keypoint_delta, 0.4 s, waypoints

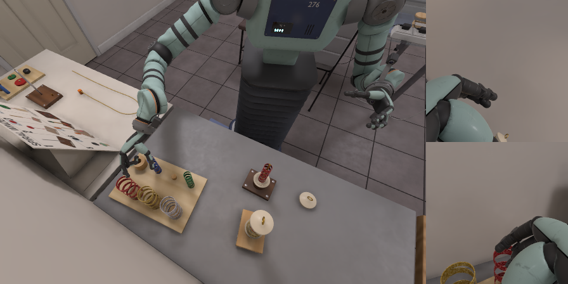R -232 513 219, 24 70 -67, -94 0 -34, 40, tips 13 3 104, 13 75 106, 5 37 62. L 356 371 319, -96 -14 -24, -24 1 97, 81, tips 13 10 103, 18 -89 104, 3 -89 105. Camera 681, -3 85 52, 100 3 0

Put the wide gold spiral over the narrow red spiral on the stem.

R509546446506500504498501500t500500500i500500500m500500500 L500500500500500500499500500
